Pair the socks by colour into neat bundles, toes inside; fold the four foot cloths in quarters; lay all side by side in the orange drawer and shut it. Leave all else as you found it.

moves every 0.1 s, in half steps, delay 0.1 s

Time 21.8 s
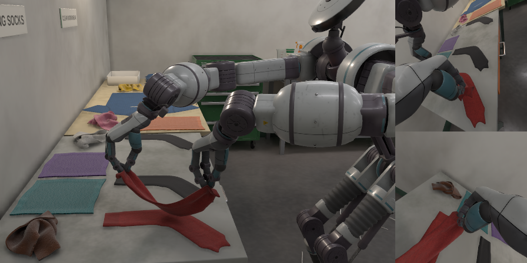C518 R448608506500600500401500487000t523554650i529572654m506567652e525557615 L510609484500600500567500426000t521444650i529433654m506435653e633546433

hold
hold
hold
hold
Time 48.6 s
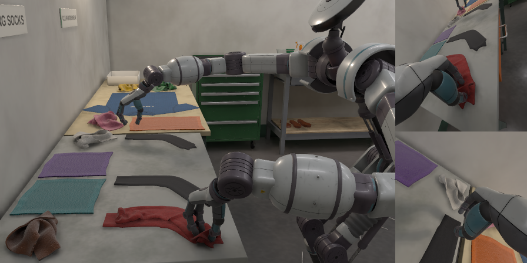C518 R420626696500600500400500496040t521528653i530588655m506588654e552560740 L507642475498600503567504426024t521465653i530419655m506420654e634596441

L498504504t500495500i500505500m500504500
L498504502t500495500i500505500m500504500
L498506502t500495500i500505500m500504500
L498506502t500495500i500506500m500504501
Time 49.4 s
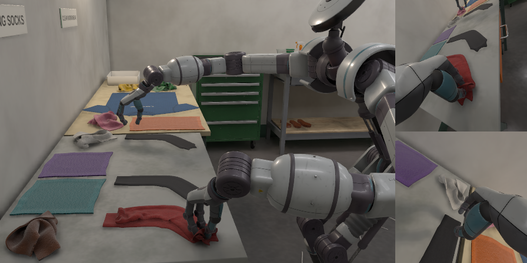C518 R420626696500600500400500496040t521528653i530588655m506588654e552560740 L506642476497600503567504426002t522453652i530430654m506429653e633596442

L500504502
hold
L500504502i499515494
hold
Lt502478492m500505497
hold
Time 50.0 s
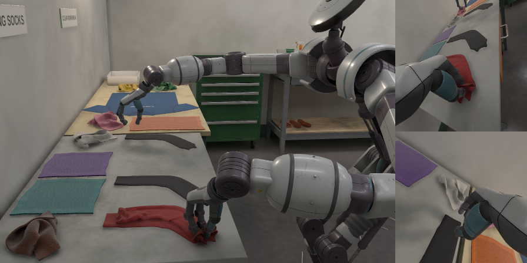C518 R420626695500600500400500496040t521528653i530588655m506588654e552560740 L506642476498600502567503426000t522451652i531431654m506432653e633596442

hold
hold
Li499516494
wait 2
Lm500506498
L495496505496498498500
L491480511491498493500
L486466516487496488500
L484462518488494486500t503478491
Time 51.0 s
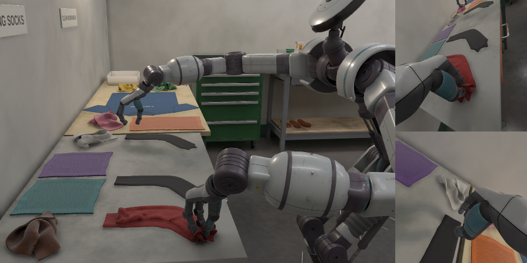C518 R420626695500600500400500496040t521528653i530588655m506588654e552560740 L505639477501600498568498427000t522451652i531431654m506432654e628596442

L481466520487494488500
L479470522487494488500
L477474523487494488500
L475476525489494489500
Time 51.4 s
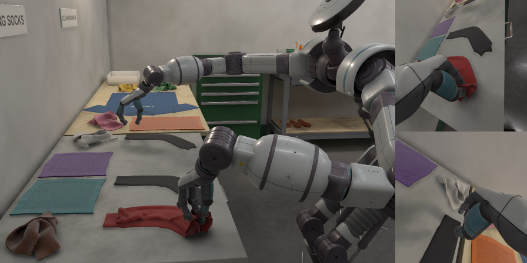C518 R420626695500600500400500496040t521528653i530588655m506588654e552560740 L501632481511599490571485431000t522451652i531431654m506432653e618595445

L473478527489492489500
L472478529489490489500
L470480529489490489500
L468484528489492489500
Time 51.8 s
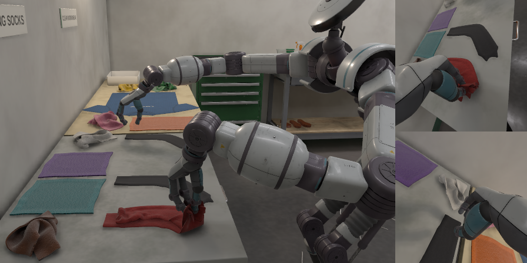C518 R420626695500600500400500496040t521528653i530588655m506588654e552560740 L496628487520597483573474437000t521451652i531431654m506432653e605596450

L466488528490492487500
L467494526490490487500
L467500526488490486500
L465506524488490486500
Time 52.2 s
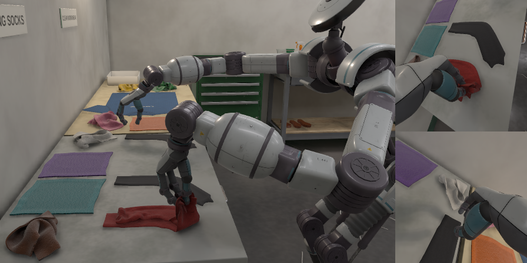C518 R419626695500600500400500496040t521528653i530588655m506588654e551560740 L490626492531593478574462445000t521451652i531431654m506432653e591595457

L463510524488490484500
L461516521488490484500
L461518519490490485500
L466520518490492487500
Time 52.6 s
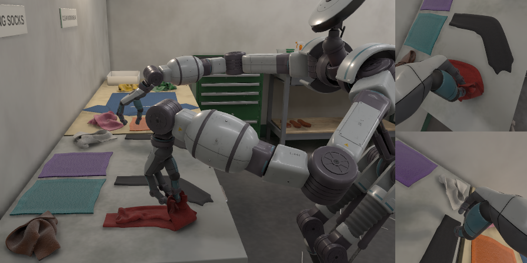C518 R420626695500600500400500496040t521528653i530588655m506588654e552560740 L482628497543586473573449454000t521451652i531431654m506432653e577594466

L468522516492492487500
L472526515491492489500e459492535
L474530511493494491500e466492530
L477536509493494491500
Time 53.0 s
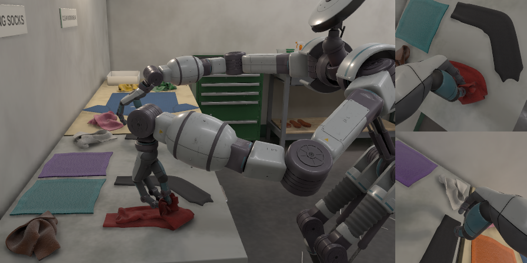C518 R419626695500600500400500496040t521528653i530588655m506588654e552560740 L476633500554579471570439462000t521452652i531431654m506432653e568593474

L483530508495496493500
hold
hold
hold
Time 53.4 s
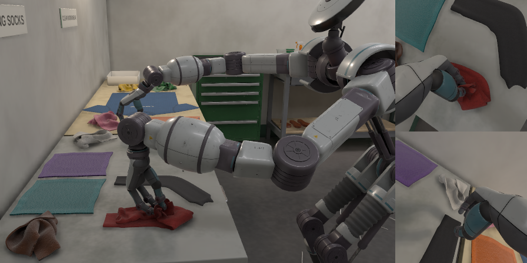C518 R419627695500600500400500496040t521528653i530588655m506588654e551560740 L473638501558576471568435465000t521452652i531432654m506432653e565593478

hold
hold
L498502500
hold
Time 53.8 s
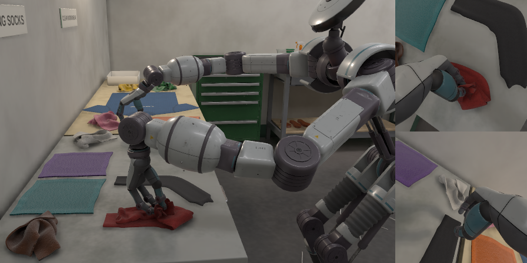C518 R420626695500600500400500496040t521528653i530588655m506588654e552560740 L473637501557577470568436465000t521452652i531432654m506432653e565593478

L500500502t503480493i498514495m500505498
L500502504t501490496i498507497m500502499
L497502506t501502500i499498500m500495501
L497502506t501503501m500497501
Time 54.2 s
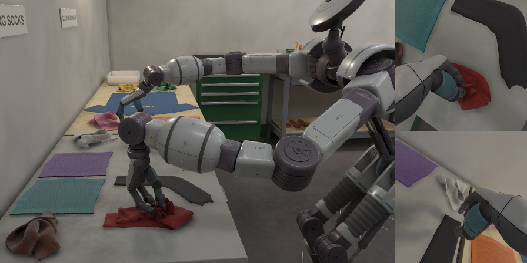C518 R420626695500600500400500496040t521528653i530588655m506588654e552560740 L473638501557577470568436465000t520452653i530431654m506432653e565593478

L498502504t501505501i500496500m500495501
L498500502t501508500i500493500m500494500
Lm500495500
Lt500503500i500497500
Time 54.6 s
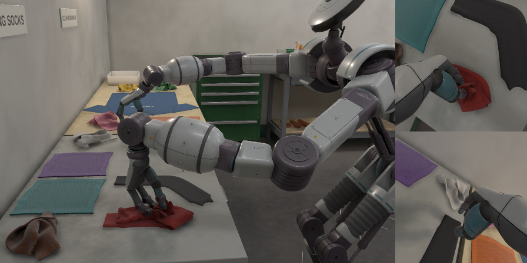C518 R420626695500600500400500496040t521528653i530588655m506588654e552560740 L472638502557577470568436465013t522459653i530425654m506425654e564593479

hold
Lt500501500i500499500m500499500
Lt500502500i500497500m500497500
L500498502t500501500i500499500m500499500
Lt500503500i500497500m500497500
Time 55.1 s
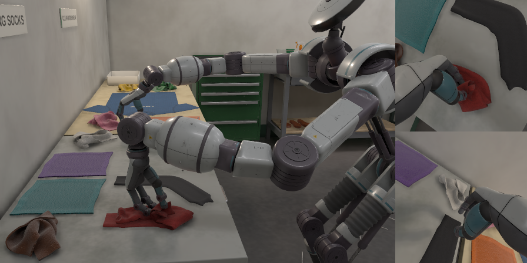C518 R420626695500600500400500496040t521528653i530588655m506588654e552560740 L472638502557577470568436465020t522462653i530422654m506422654e564593479

L498496500t500501500i500499500m500499500
L498492500t500504500i500496500m500496500
L498490502t500501500i500499500m500499500
L493478505503500504500t500504500i500497500m500496500
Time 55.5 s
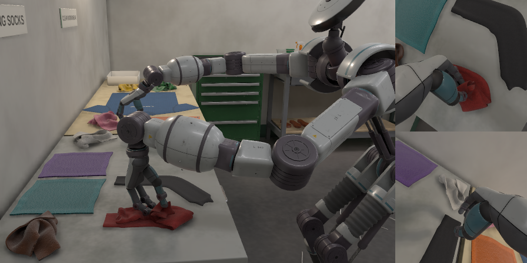C518 R419626695500600500400500496040t521528653i530588655m506588654e552560740 L472637502557577470568436465025t521464653i530419654m506419654e564593479

L487462508505500509500t500501500i500499500m500499500
L483454510507500511500t500504500i500496500m500496500
L481458510506500513500t500501500i500499500m500499500
L479470504508496515500t500504500i500497500m500496500
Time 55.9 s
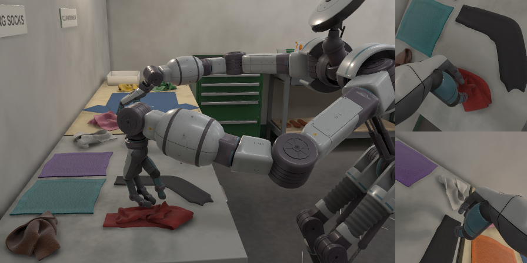C518 R420626695500600500400500496040t521528653i530588655m506588654e552560740 L469629504552581474572442463031t521467653i530416654m506416654e564591478

L478484497508494517500t500501500i500499500m500499500
L477494491508490517500t500504500i500496500m500497500
L473494489508484519500t500501500i500499500m500499500
L471494486508478521500t500504500i500497500m500497500
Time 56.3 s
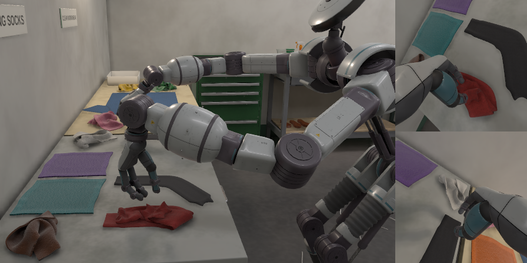C518 R420626695500600500400500496040t521528653i530588655m506588654e552560740 L463626504543588481581453464036t521470653i530414654m506414654e566592476

L469496486507474523500t500501500i500499500m500499500
L469498488507472523500t500504500i500496500m500496500
L467498488505472523500t500501500i500499500m500499500
L467498488503472523500t500504500i500497500m500497500
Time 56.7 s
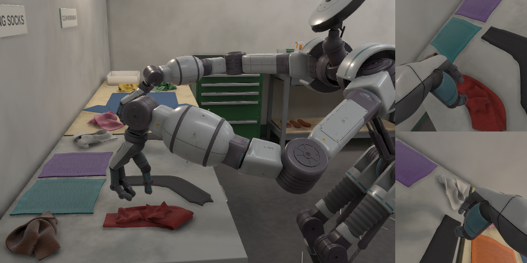C518 R420626695500600500400500496040t521528653i530588655m506588654e552560740 L456625502530595493593469479042t521473653i530411654m506411654e570595474

L469500488503472523500t501501500i500500501m501500500
L469506488501474522500t501504500i500497500m500496500
L469512490500476520500t501500500i499500500m500499500e515516496
L469522492500478520500t500504500i500497500m500497500e512516497
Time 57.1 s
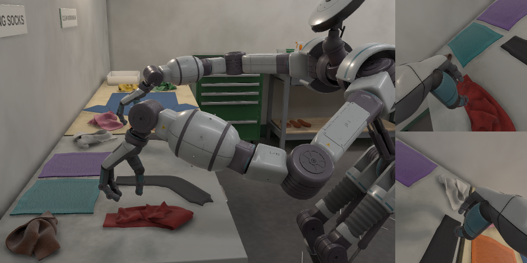C518 R420626695500600500400500496040t521528653i530588655m506588654e552560740 L448625499515599500599485498047t522475653i530409655m506408655e573598473

L467530492498478520500i500497500m500498500
L476526495498484514500
L490514501
hold
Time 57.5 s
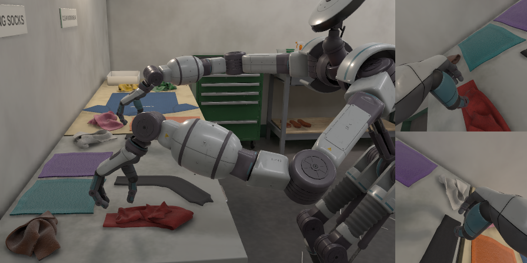C518 R419626695500600500400500496040t521528653i530588655m506588654e552560740 L442630498504600501599496512052t521478653i530406655m506406655e574602474

hold
hold
hold
L500500500500498500500
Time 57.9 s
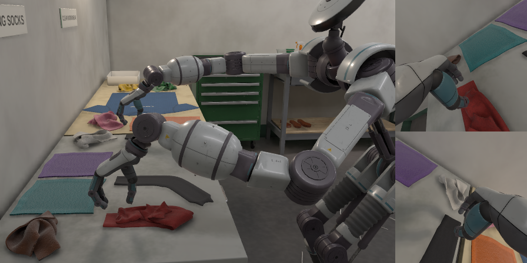C518 R420626695500600500400500496040t521528653i530588655m506588654e552560740 L442630498504600501599496512052t521478653i530406655m506406655e574602474

L500502498
hold
hold
L500502500t500499500i500501500m500501500
L502512500
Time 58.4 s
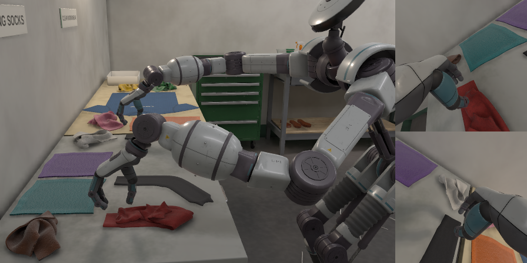C518 R420626695500600500400500496040t521528653i530588655m506588654e552560740 L442631498504600501599496513052t521478653i530406655m506406655e574602474

L502522500t500495500i500503500m500502500
L502528500t500499500i500502500
L502528500
L500528500t500494499i500505499m500503499
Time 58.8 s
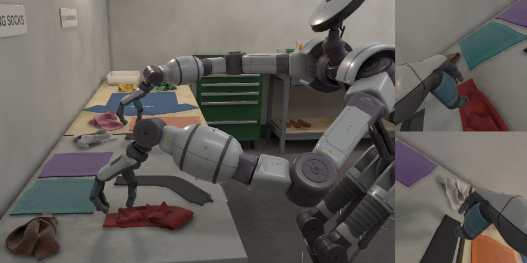C518 R420626695500600500400500496040t521528653i530588655m506588654e552560740 L443635498504600501599496513047t521476653i530408655m506408655e575604474

L500528500t500499500i500502500m500502500
L500530500t500498500i500502500m500501500
L502528500t500495500i500504500m500503500
L502516500t500499500i500502500
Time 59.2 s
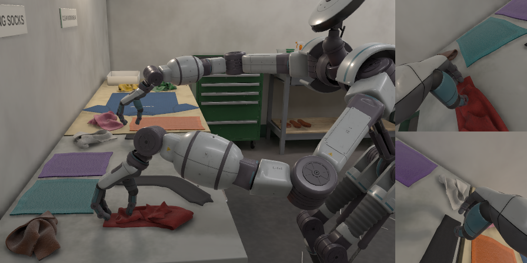C518 R420626695500600500400500496040t521528653i530588655m506588654e552560740 L443642498504600501599496513043t521473653i530411654m506410654e576607475

L506508501t500497500i500504500m500505500
L508506501t500497500i500504500m500504500
L508506501m500504500
L506506499i500504500m500504500
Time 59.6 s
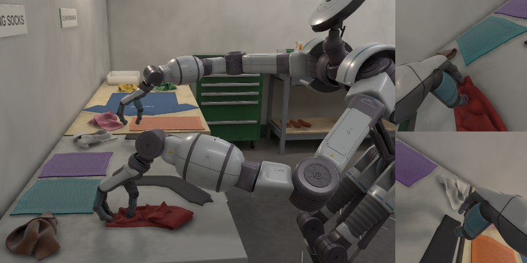C518 R420626696500600500400500496040t521528653i530588655m506588654e552560740 L444642498503600501599497513034t522469653i530416654m506415654e578607474

L506506499t500496500i500504500m500504500
L506506501t500497500m500504500
L506506501t500496500i500504500m500504500
L506506501t500494500i500503500m500504500
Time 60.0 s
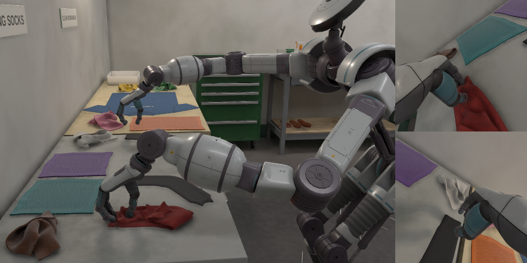C518 R420626695500600500400500496040t521528653i530588655m506588654e552560740 L445642498503600501599497513025t522466653i530420654m506420654e578607474

L506506501t500496500i500503500m500504500
L506506501i500503500m500504500
L504506500t500497500i500503500m500504500
L504506500i500503500m500504500
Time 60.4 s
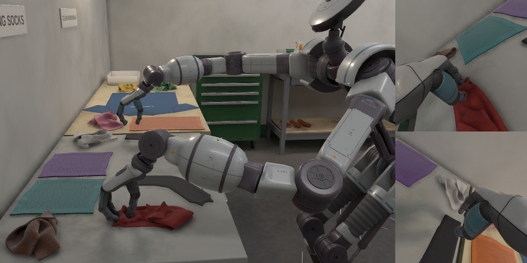C518 R420626695500600500400500496040t521528653i530588655m506588654e552560740 L446642498503600501599497513016t522461653i529424654m506425654e579608473

Lt499497500i500503500m500504500
L504506500t499497500i500503500m500504500
Lt499497500i500503500m500504500
Lt500497500i500503500m500504500
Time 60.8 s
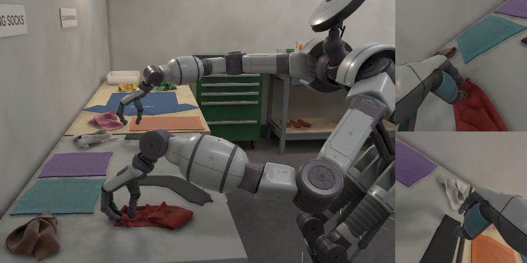C518 R420626696500600500400500496040t521528653i530588655m506588654e552560740 L446642499503600501599497513009t522458653i529428654m506429654e580608473

Lt500496500i500503500m500505500
Lt500496500i500504500m500505500
Lt500495500m500505500
Lt500494500i500504500m500505500
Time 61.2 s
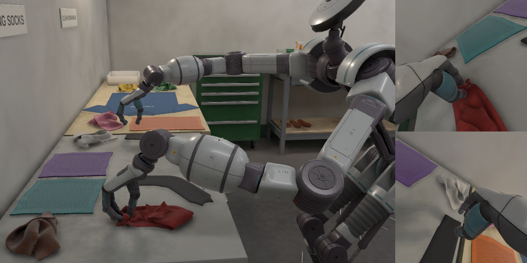C518 R420626696500600500400500496040t521528653i530588655m506588654e552560740 L446642498503600501599497513004t522457654i529431655m506434655e580608473

Lt500499499i500505500m500506499
Lt500499499i500506500m500505499
Li500507499m500502499
Lt500492498i500504498m500502498
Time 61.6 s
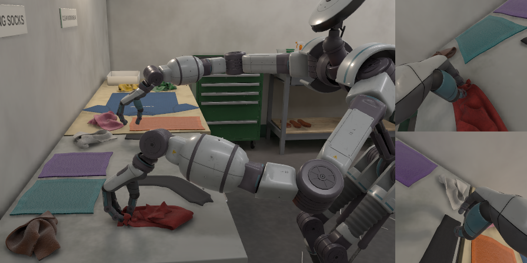C518 R420626696500600500400500496040t521528653i530588655m506588654e552560740 L446642498503600501599497513002t521458654i529434655m506437655e579608473

Lt501482495i500509496m500505497
Lt502474492i499514494m501508496
Lt503472490i499516493m501509496
hold
